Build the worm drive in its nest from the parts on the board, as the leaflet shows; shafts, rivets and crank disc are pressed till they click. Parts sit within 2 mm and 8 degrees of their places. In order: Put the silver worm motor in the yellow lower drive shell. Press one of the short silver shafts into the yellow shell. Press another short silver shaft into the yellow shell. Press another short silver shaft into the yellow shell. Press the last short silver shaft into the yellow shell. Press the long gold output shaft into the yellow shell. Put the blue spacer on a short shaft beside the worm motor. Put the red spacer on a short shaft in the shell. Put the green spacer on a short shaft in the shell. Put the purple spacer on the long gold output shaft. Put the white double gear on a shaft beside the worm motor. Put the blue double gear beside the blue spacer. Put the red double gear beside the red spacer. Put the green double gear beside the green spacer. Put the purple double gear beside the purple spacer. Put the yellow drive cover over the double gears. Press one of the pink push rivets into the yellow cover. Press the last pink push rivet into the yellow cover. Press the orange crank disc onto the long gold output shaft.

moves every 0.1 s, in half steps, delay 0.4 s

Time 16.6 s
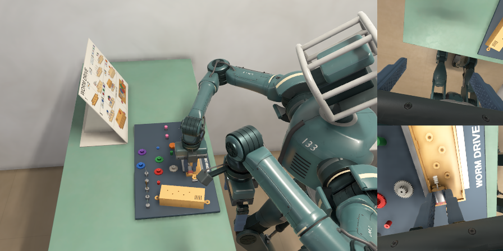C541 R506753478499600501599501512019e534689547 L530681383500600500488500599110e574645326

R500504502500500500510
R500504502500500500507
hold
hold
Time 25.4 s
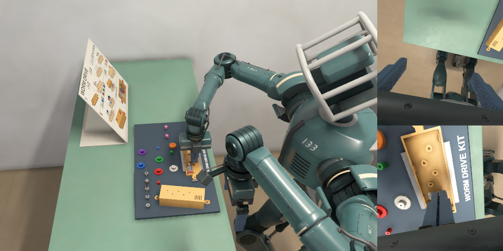C541 R510750487499600501599501512002e540686555 L530681383500600500488500599110e574646326

hold
hold
hold
R500502502
hold
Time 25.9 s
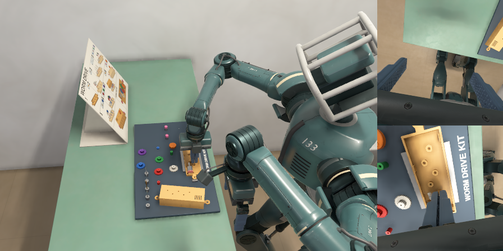C541 R510751487499600501599501512002e540686555 L530681383500600500488500599110e574645326

hold
hold
R500482500
R500462500
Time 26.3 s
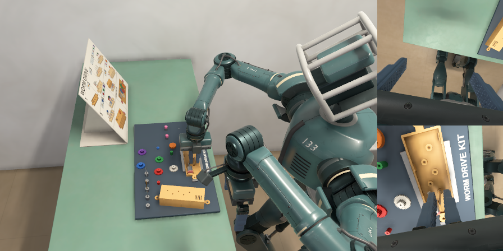C541 R510751487499600501599501512014e540687555 L530681383500600500488500599110e574645326

R498446500
R496440496
R482454482
R466476466500500500504
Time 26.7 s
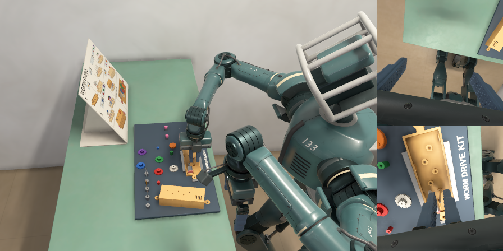C541 R510748487499600501599501512014e540686555 L530681383500600500488500599110e574645326

R446490449
R433496436500500500507
R428500429
R426500427500500500510
